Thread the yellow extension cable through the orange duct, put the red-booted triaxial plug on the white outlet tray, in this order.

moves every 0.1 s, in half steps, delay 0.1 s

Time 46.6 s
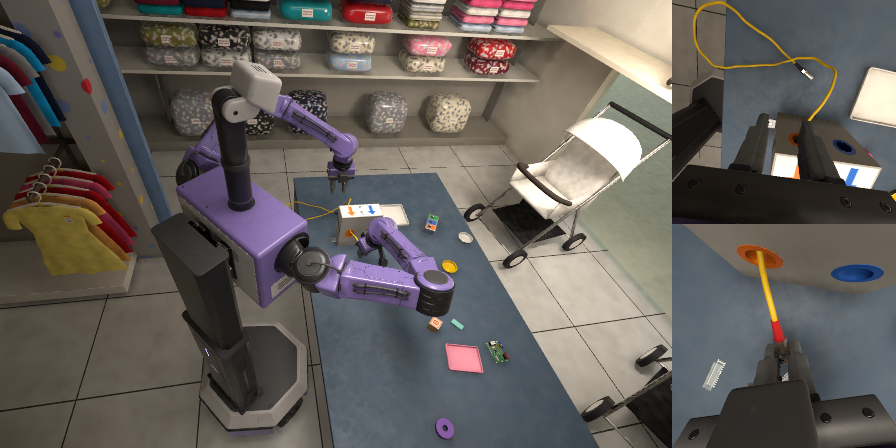C547 R552750447485596524582499557013e573668355 L521714495500600507598499518034e443624489

R591472484489460488500 L459446520
R593472488489460488500 L463450518
R592472492489460488500 L469458518
R589474501489458488500 L478472513
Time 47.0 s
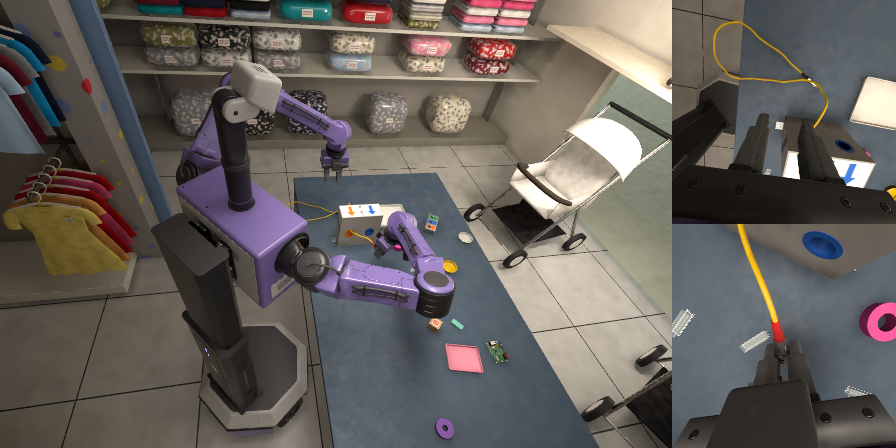C547 R566746444486598516569498573013e573667355 L515706498500600507598499518034e437620489

R588476508488458487500 L489486506
R583480517488458487500
R577482524492458485500e506494551 L500498500
R569484531495458485500
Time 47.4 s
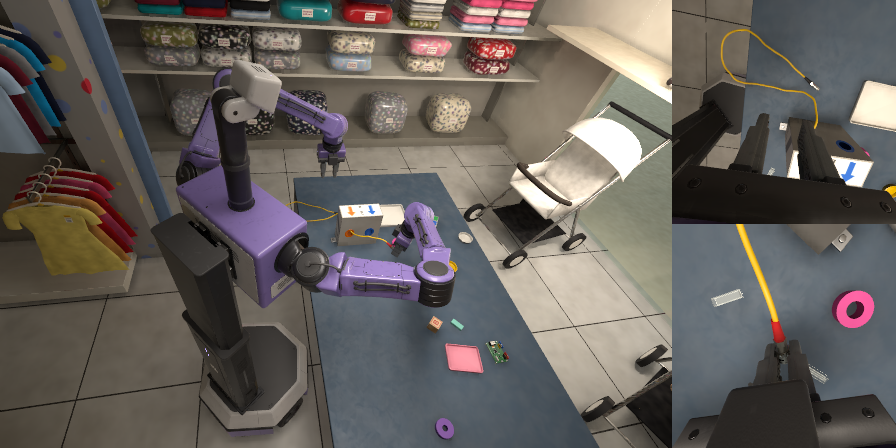C547 R582742445490599506548499588013e574664362 L512702499499600507598499518034e434619489

R562486535499458483500
R558488540500458482500
R554490547502458483500
R552490553502456483500
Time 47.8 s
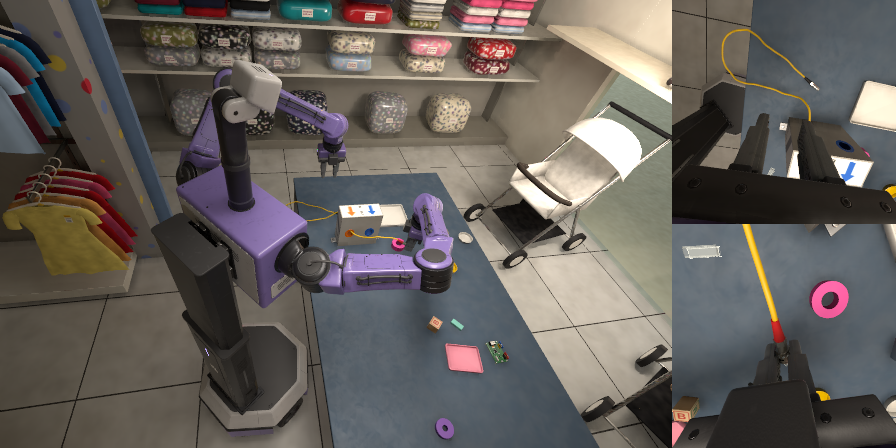C547 R593740451498600502524498597013e575664370 L512702499499600507598500518034e434619489

R549492559502456483500
R546492563500458482500
R541494565500458482500e495512557
R534496567503458481500
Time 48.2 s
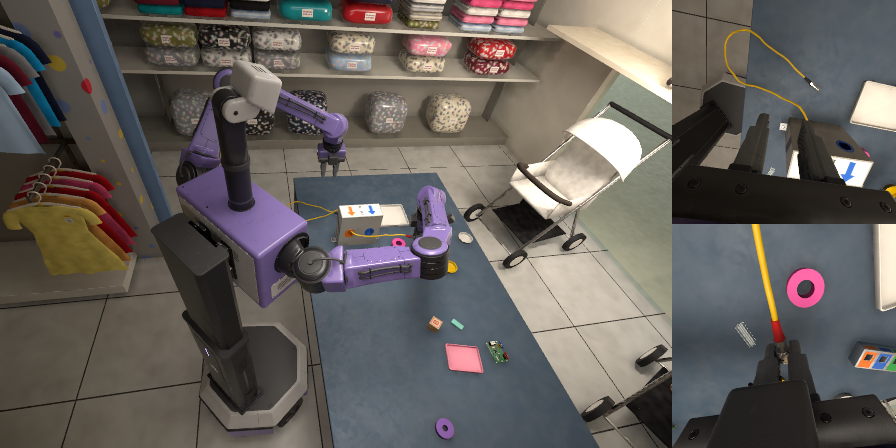C547 R602738460507600503498497600013e575664380 L512702499499600507598500518034e434619489

R529498565503458481500
R522500567503458481500
R516498567502456483500
R509502569500456484500
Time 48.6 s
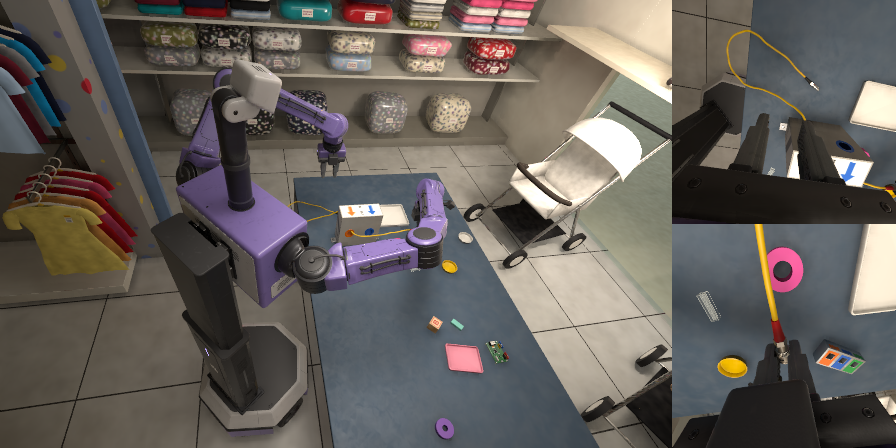C547 R607738473518598507470498595013e573666392 L512702499499600507598500518034e434619489

R499502574503456487500
R490506579505456491500
R481508579507454492500
R471510579507454495500e485528545
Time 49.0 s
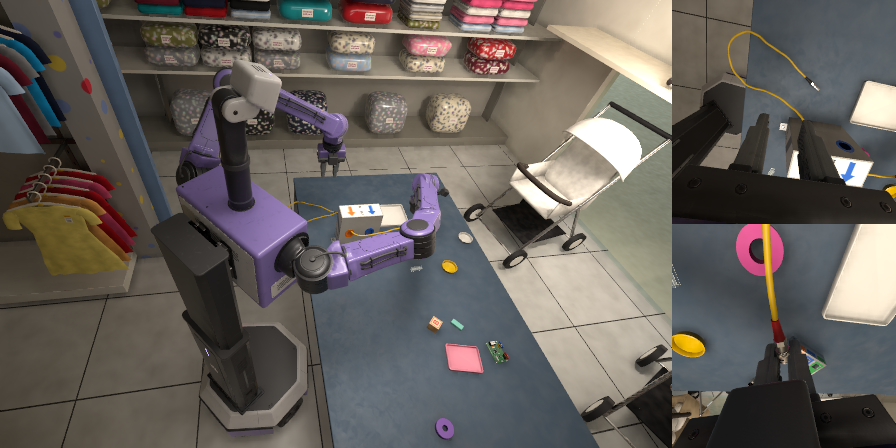C547 R607739486521597514446500584013e570669401 L512702499499600507598500518034e434619489

R461512578507454495500 Le496504507
R453514578507454495500
R447514579507454495500
R445514579507454495500
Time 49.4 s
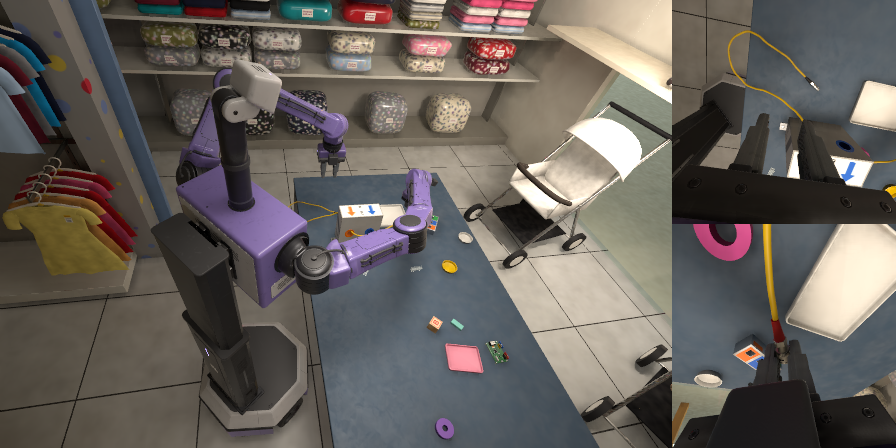C547 R601741500519596523425499566013e567674409 L512702499499600507598500518034e433619490

R445514579505454497500
R450514570504460495500
R457510558504466495500
R472508539504478495500
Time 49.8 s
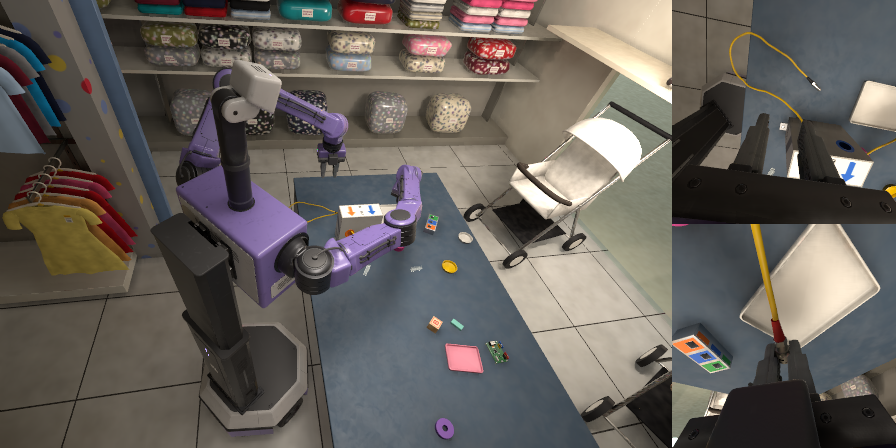C547 R593743511514595529411499546013e563676416 L512702499499600507598500518034e433619490

R486504522504488498500
hold
hold
R500500500
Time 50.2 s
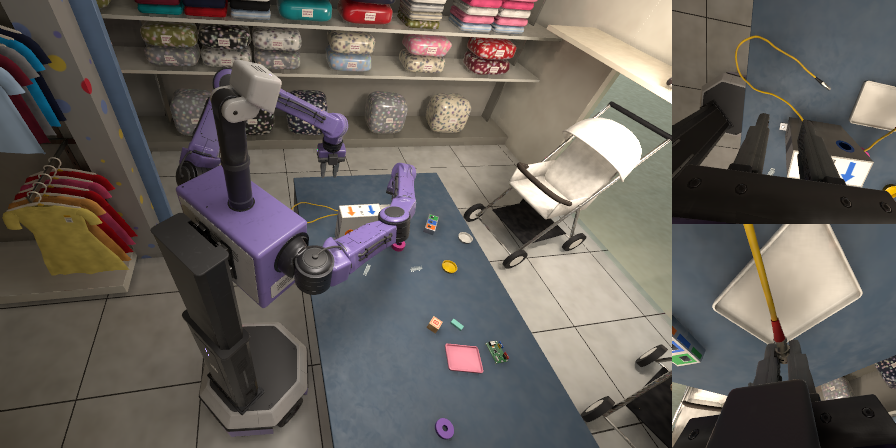C547 R589744516513594532407500537013e560678419 L512702499499600507598500518034e433619490

hold
hold
hold
R499512502
R499528502
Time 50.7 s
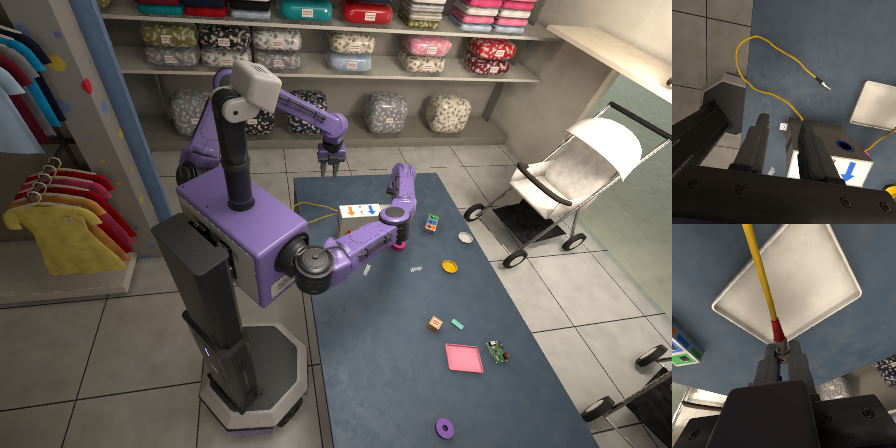C547 R589744516513594532407500537013e560678419 L512702499499600507598500518034e433619490

R496550505
R496562507
R495560506
R498550506e486536509
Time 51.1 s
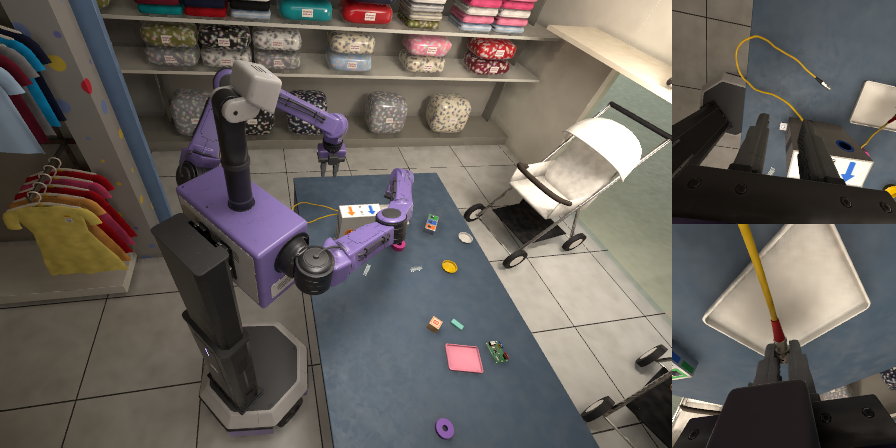C547 R588752517512594532407500537013e559681421 L512702499499600507598500518034e433619490

R497536503e491528508
R499528502
R500524503
R500522503
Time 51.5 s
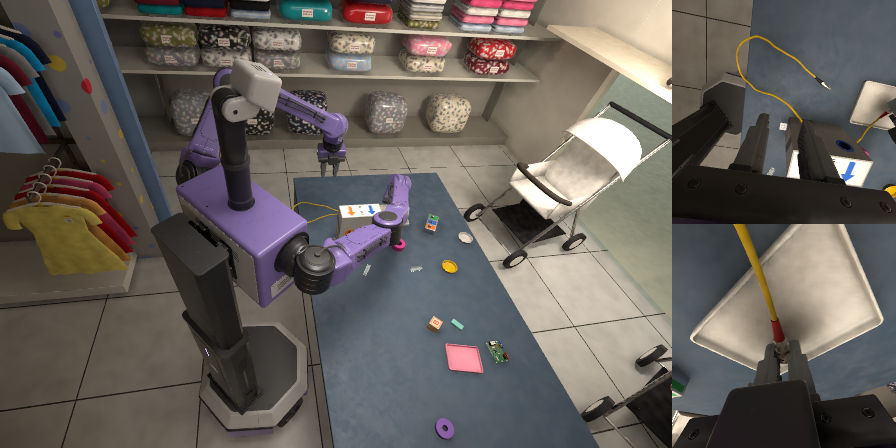C547 R588759517513594532407500537013e556687422 L512702499499600507598500518034e434619490

hold
R500508500
hold
hold
R502500501500500500529
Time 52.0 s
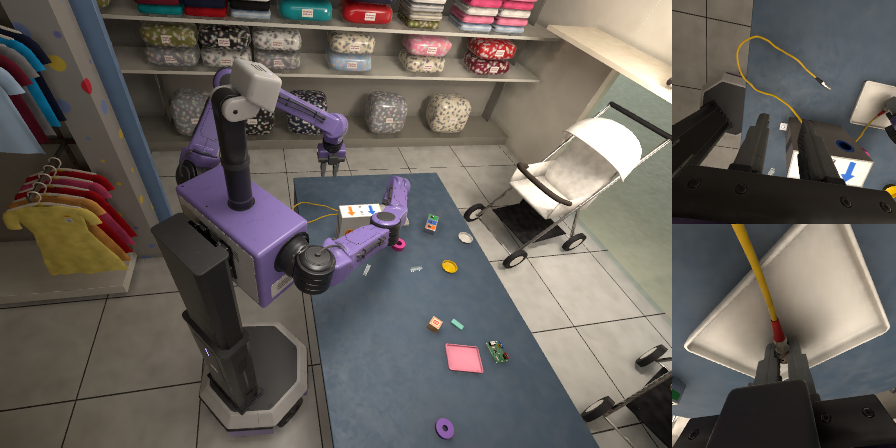C547 R588761518513594532407500537013e555688423 L512702499499600507598500518034e434619490

hold
hold
hold
R498490499
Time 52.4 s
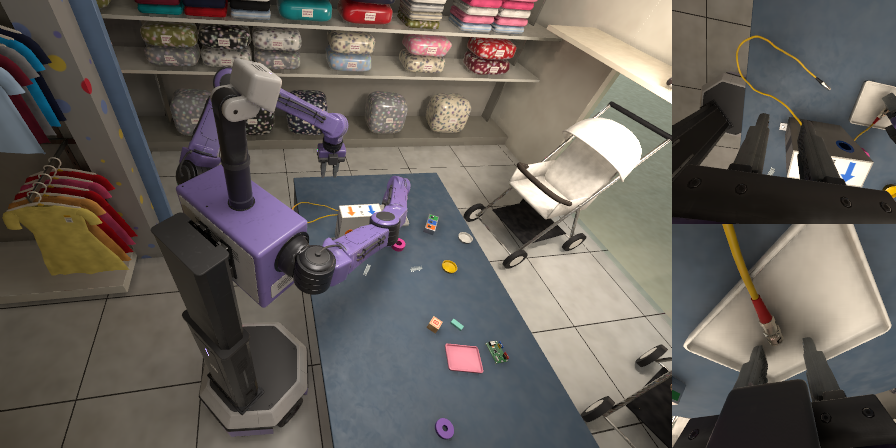C547 R588761518513594532407500537042e555688423 L512702500499600507598500518034e434619490

R498474499
R500446497
R501418496
R502394486
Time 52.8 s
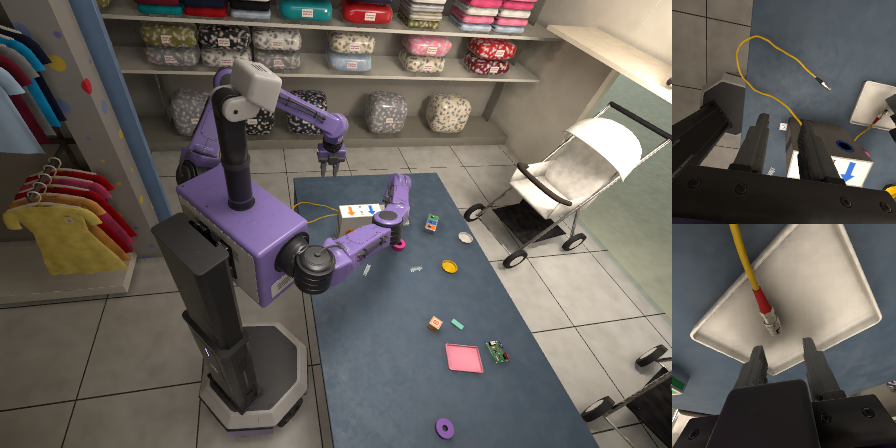C547 R588756518513594532407500537042e557686422 L512702499499600507598500518034e434619490

R505382470e541436456
R507380458e543440445
R509386453
R510404455
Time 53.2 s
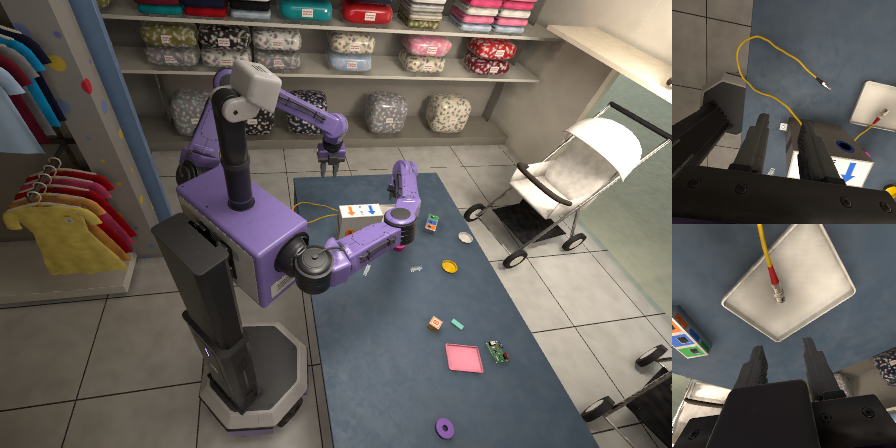C547 R589736513513594532407500537042e563675415 L512702499499600507598500518034e433619490

R507428464
R504454477
hold
R498492496
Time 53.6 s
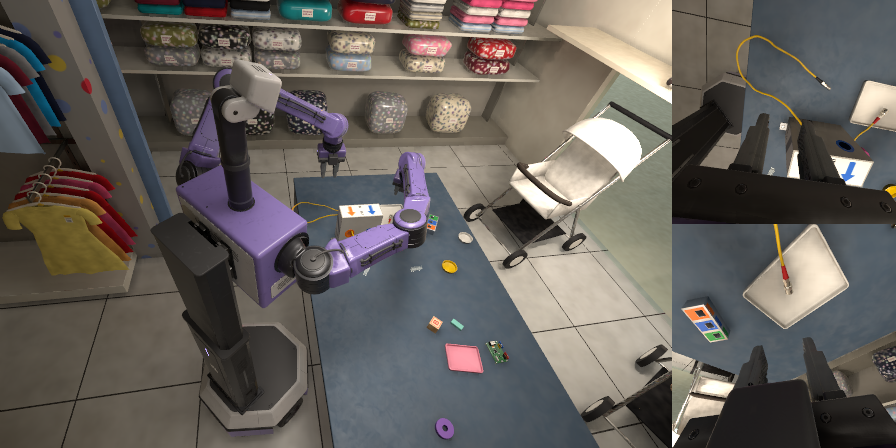C547 R590724507513594532407500537042e567667407 L512702499499600507598500518034e433619490

hold
hold
hold
hold
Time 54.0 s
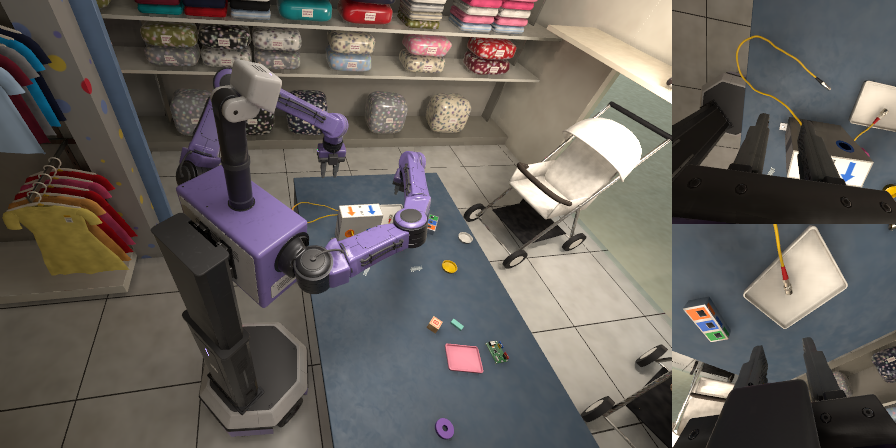C547 R590724507513594532407500537042e567667407 L512702499499600507598500518034e433619490

hold
hold
hold
R500500500
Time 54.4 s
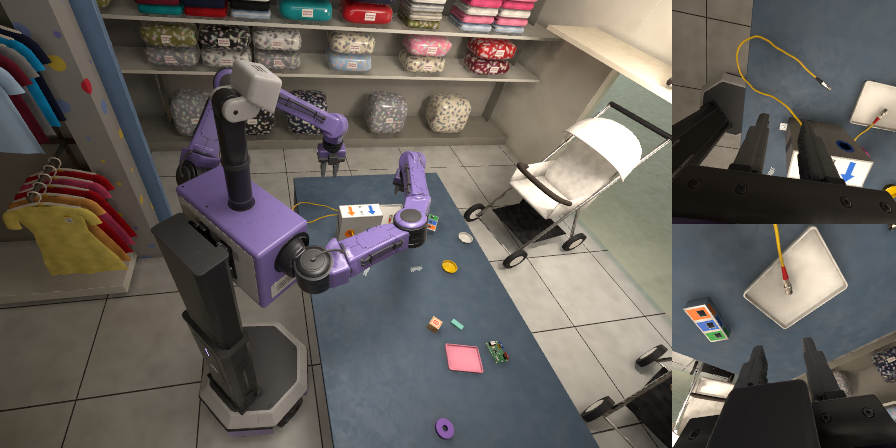C547 R590724507513594532407500537042e567667407 L512702499499600507598500518034e433619490

hold
hold
hold
hold
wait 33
done
